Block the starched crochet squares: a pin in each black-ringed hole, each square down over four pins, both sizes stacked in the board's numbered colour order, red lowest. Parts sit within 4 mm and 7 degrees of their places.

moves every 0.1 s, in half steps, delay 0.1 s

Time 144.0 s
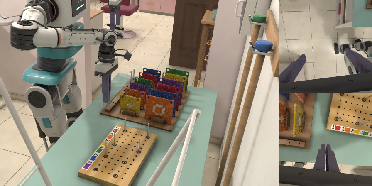C528 R475662527500600492468492406005e408585499 L472639713500600500483500401128e427585772

R487498391494500497500
R485498393494500497500
R485496393493500495500
R485496393493498495500
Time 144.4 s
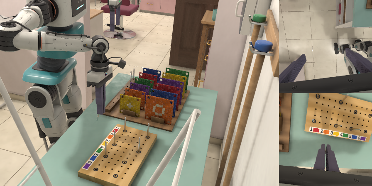C528 R472661503503599489467490406005e396586498 L472639713500600500483500401128e427585772

R485498393495498495500
R491500392497500492500
R499504393499500490500
R508514396502500486500
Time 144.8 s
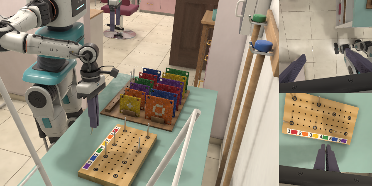C528 R469661477509599486468490406005e389587499 L471639713500600500483500401128e427585772

R519522401504500483500
R524532415506500481500
R526540432506500483500
R517540458503500490500
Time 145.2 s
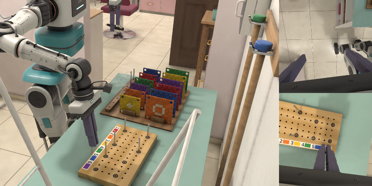C528 R472667457521597491467499406005e395587498 L472639713500600500483500401128e427585772

R510534483
R504522498498500498500
hold
hold
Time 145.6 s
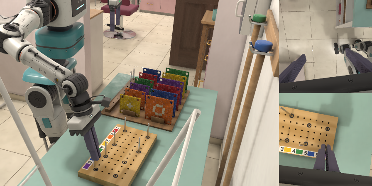C528 R474673453524597491467500406005e397588498 L472639713500600500483500401128e427585772

hold
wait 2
R502500502
hold
hold
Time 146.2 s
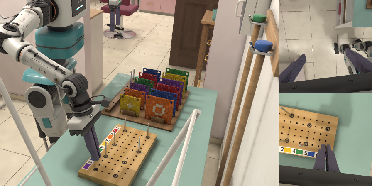C528 R474673453524597491467500406005e397588498 L472639713500600500483500401128e427585772

hold
R502508500e502512500 Le504514500
R506516499
R504518500
R502514500
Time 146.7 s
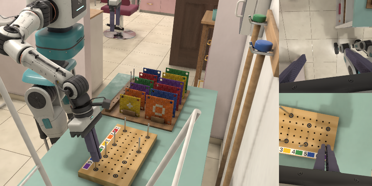C528 R475675453524597491467500406005e397590498 L471639713500600500483500401128e427587772

hold
hold
hold
R500514500
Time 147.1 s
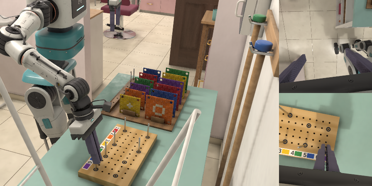C528 R475676453524597491467500406005e398590498 L472639713500600500483500401128e427587772

R500524500500500500514
R500518500
hold
hold
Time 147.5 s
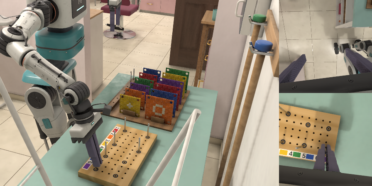C528 R475680453524597491467500406005e399591498 L472639713500600500483500401128e427587772

hold
hold
hold
hold
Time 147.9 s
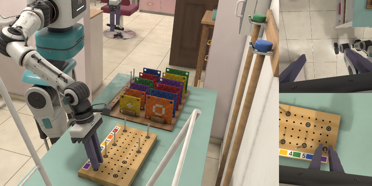C528 R475680453524597491467500406019e399591498 L471639713500600500483500401128e427587772

hold
hold
hold
hold
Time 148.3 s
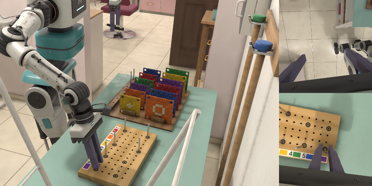C528 R475680453524597491467500406019e399591498 L471639713500600500483500401128e427587772

R500496500
R500478500
R500458500
R500442500
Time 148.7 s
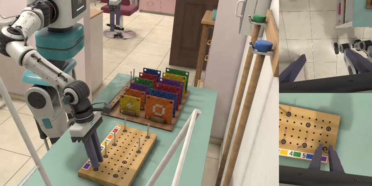C528 R475676453524597491467500406019e398590498 L472639713500600500483500401128e427587772

R500434504
R503450524
R506470548
R513484573
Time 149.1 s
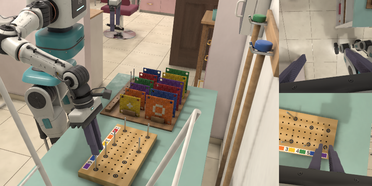C528 R476665456524597491467500406019e393589498 L471639713500600500483500401128e427587772

R515490591
R514492603
R515492607
R516492605502500500500
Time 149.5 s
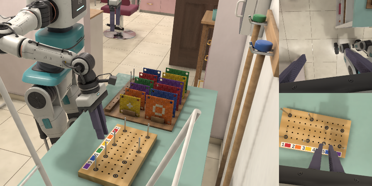C528 R478663473524597491467499406019e390588499 L471639713500600500483500401128e427587772

R516494605
R517494607
R517494607
R515494607
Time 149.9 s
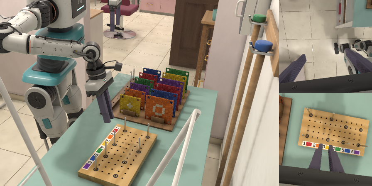C528 R482661496524597491467499406019e390588499 L471639713500600500483500401128e427587772

R514494605
R516496605
R517498607e561494501 Le500502500
R516498605e569494502
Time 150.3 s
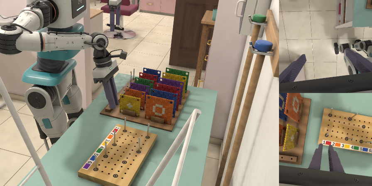C528 R485660519525597491467500406019e399589498 L471639713500600500483500401128e427587772

R516496605e575496505
R514500605e582500512
R515500607e589498518 Le498494500
R515500607e596498529
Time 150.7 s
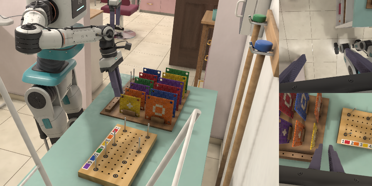C528 R489659545524597491467499406019e420588501 L471639713500600500483500401128e427587772

R514500605e597498535
R514502605e598502545
R514500605e595502555
R514502605e594500563
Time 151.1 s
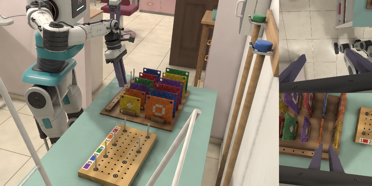C528 R492659568524597491467500406019e442588511 L471639713500600500483500401128e427588772

R516502605e589502572
R516506605e584504579
R516508605 Le498496500
R516510605
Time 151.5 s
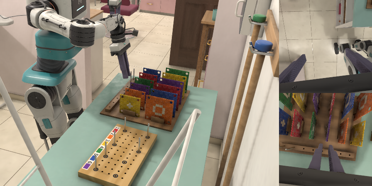C528 R495660588524597491467499406019e456588523 L471639713500600500483500401128e428588772

R518512605
R519514596
R518514584
R515512563
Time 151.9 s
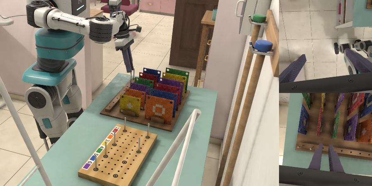C528 R500663613524597491467499406019e471591547 L472639713500600500483500401128e427587772

R511508541
R507504521
hold
R500500500
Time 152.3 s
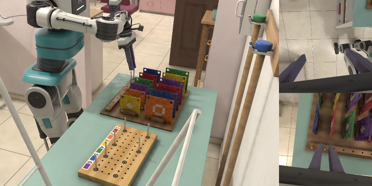C528 R502665621524597491467500406019e473592553 L471639713500600500483500401128e427587772

hold
hold
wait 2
R500500498
hold
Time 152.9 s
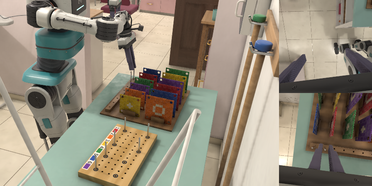C528 R502665621524597492467500406019e473593552 L471639713500600500483500401128e427587772

hold
hold
R498518500
R498538500
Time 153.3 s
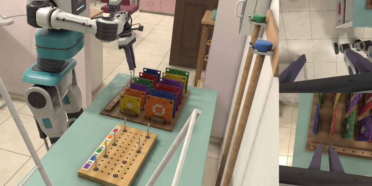C528 R502665621524597492467500406019e473593552 L471639713500600500483500401128e427587772

R500552500e501518508
R500554500e501520508
R500546502 Le500498498
R500534500
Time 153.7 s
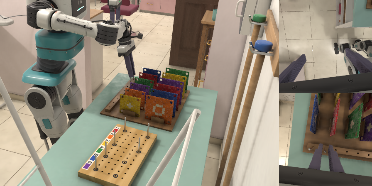C528 R501676621524597491467500406019e473597553 L472639713500600500483500401128e427588772

R500518500
hold
hold
R500498500500500500481
hold
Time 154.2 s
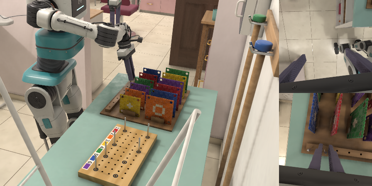C528 R501679621524597491467500406019e473599554 L471639713500600500483500401128e427587772

R500500500
hold
hold
hold
R500478500
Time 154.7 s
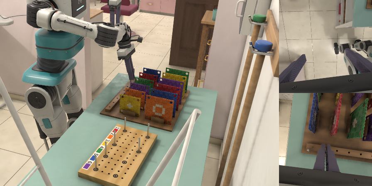C528 R501679621524597491467500406005e473599554 L471639713500600500483500401128e427587772

R500456498
R497444488500500502500
R491442475500500504500
R482444450501500508500
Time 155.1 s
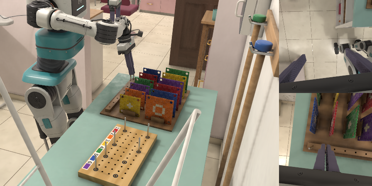C528 R501670619524597492467500406005e473595552 L471639713500600500483500401128e427587772

R475448426503500510500
R475452410503502510500
R479456406503502510500
R485462403501500508500
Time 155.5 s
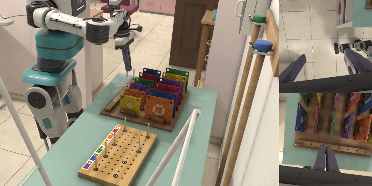C528 R496659603518598494466501406005e466590536 L471639713500600500483500401128e427587772

R492466398e437478423
R500472397e433480429
R504478395e428486434
R508482394498500498500
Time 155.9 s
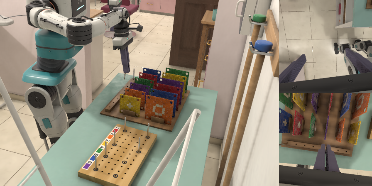C528 R495652581515599495467500406005e452586519 L471639713500600500483500401128e427587772

R508486394
R509492392498500496500
R507498392497500494500
R507502392495502495500
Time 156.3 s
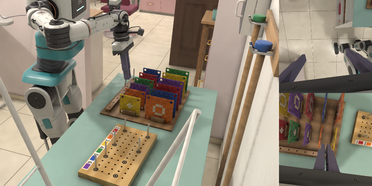C528 R496649554518598494467501406005e431586505 L472639713500600500483500401128e427588772

R505504393496502496500
R505508393498500496500e433500478
R505510393497500494500
R503510393497500494500
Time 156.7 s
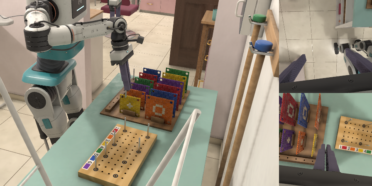C528 R498651531521597492467500406005e417587500 L471639713500600500483500401128e427587772

R503512393498500496500
R503512393498500496500
R503512393496500496500
R502516395
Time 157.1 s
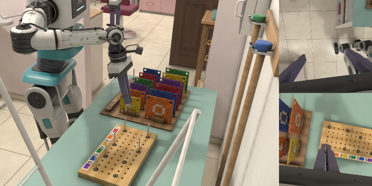C528 R498653510524597491467500406005e410588499 L471639713500600500483500401128e427587772

R502518395498500498500
R502522395
R502528395
R500534399e510500499
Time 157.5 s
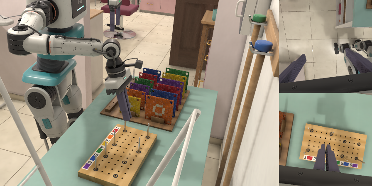C528 R498657487524597491467499406005e407589499 L471639713500600500483500401128e427587772

R501538403
R502540413500500498500
R500546430500502500500
R501544458
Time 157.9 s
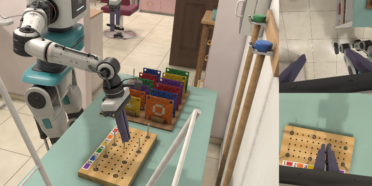C528 R498666467525597492467500406005e411590499 L472639713500600500483500401128e427587772

R502536484500500500500
R500520496
hold
R500500502
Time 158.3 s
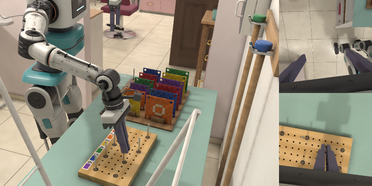C528 R498672463524597492466500406005e415593500 L472639713500600500483500401128e427587772

hold
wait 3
R502500502
hold
hold
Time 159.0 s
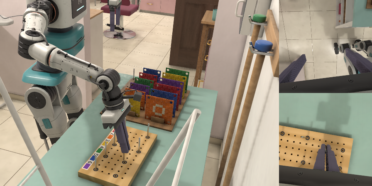C528 R499672464524597492467500406005e415593500 L472639713500600500483500401128e427587772

hold
R502508500
R504516498
R504520498
R502516500
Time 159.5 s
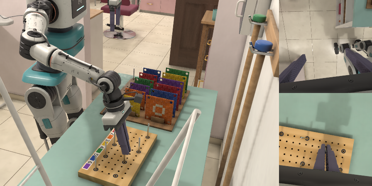C528 R499675464524597492467500406005e416593500 L472639713500600500483500401128e427587772

R500510500
hold
R500500500
hold
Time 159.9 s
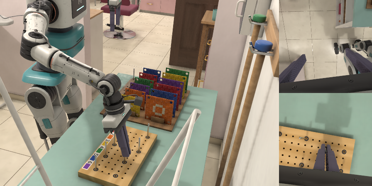C528 R499676463525597492467500406005e416594500 L471639713500600500483500401128e427587772

R500500500
R500512500
R500522500500500500514
R500518500
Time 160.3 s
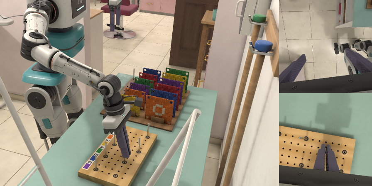C528 R499678464525597492467500406005e417595500 L471639713500600500483500401128e427587772

hold
hold
hold
hold
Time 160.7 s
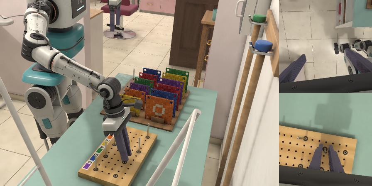C528 R499680464524597492467500406019e417595501 L471639713500600500483500401128e427587772

hold
hold
hold
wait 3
R500476498
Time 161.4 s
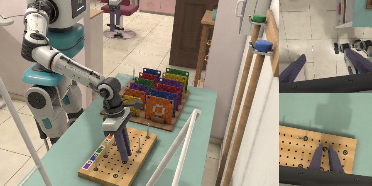C528 R499680463524597492467500406019e417595501 L471639713500600500483500401128e427587772

R500452498
R498436500
R499434506
R501452528
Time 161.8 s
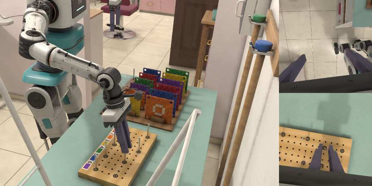C528 R499667464525597491466500406019e414592500 L471639713500600500483500401128e427587772

R503474560
R502488586e473486493
R502492602500500498500
R503492610
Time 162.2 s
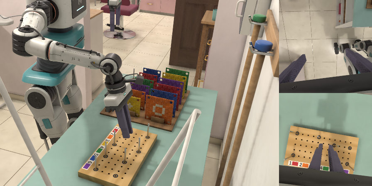C528 R500663478525596491466500406019e410590499 L471639713500600500483500401128e427588772

R503492612
R503494612
R503494612500500498500
R503492612
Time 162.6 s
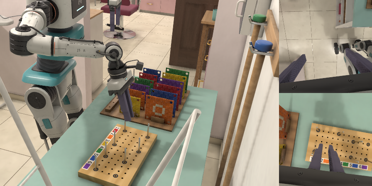C528 R500662502526596490466500406019e408589499 L472639713500600500483500401128e427588772

R503490612
R503492612502500500500e539494505
R503494612
R503494610502498498500
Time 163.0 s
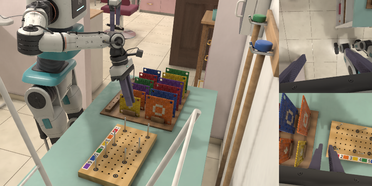C528 R501660526527596490466500406019e414589500 L472639713500600500483500401128e427588772

R501496613
R503496612500500498500
R503498612e578498531
R503498612e583496540
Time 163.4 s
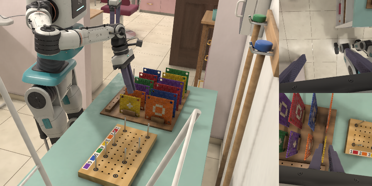C528 R502659554529595490466500406019e432589505 L471639713500600500483500401128e427588772

R503498610e584502548
R503500610500500498500e583504555
R503502612e584500565
R501502613
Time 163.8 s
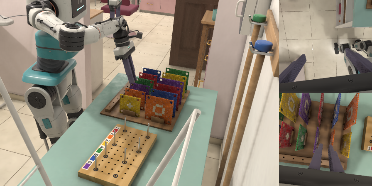C528 R502658575530595489466500406019e446590514 L472639713500600500483500401128e427587772

R503502610
R503504610500500498500
R503506612
R505508612e553508594
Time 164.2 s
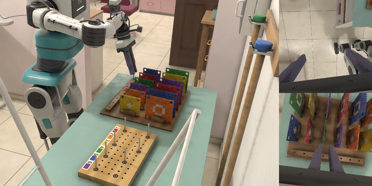C528 R503659599530595488466499406019e463591532 L472639713500600500483500401128e427587772

R505510610502498498500e546504601
R506516604502498496500 Le498502498
R509518592
R512514569
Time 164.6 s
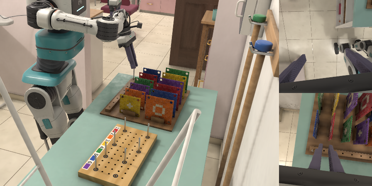C528 R504662623532594488466500406019e473593553 L472639713500600500483500401128e427588772

R509516545500500500500
R507508521
hold
R500500500
